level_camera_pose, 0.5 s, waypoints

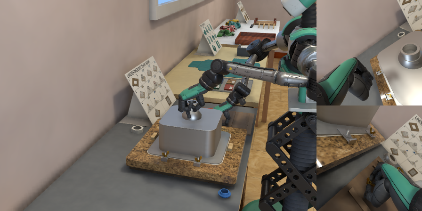R 304 749 1653, 0 100 1, -100 0 -1, 3, tips 17 33 106, 18 60 107, 6 43 74, -10 40 65, -21 39 59. L 115 510 1229, -1 100 0, 97 1 -23, 0, tips 22 -44 81, 17 -48 125, 6 -43 75, -10 -40 66, -22 -38 60. Base. Camera 1513, 0 36 93, 100 0 0
R576687663500600501400500499003t500500500i500500500m500500500r500500500l500500500 L529627557499600500597501477000t500500500i500500500m500500500r500500500l500500500 B500500500

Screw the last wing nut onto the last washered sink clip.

R576684663501600501400501499001t500501500i500498500m500500496r500500496l500501497 Ll499500501
